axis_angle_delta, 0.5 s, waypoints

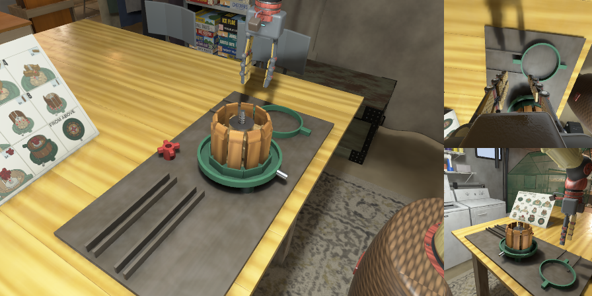R 641 -145 156, 4 4 -100, -96 -29 -5, 49. Camera 196 548 558, 49 -60 -63, -76 -64 2

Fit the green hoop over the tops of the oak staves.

position: 1.0 -2.2 -8.4; rotation: -0.04 -0.11 -0.99 9.0
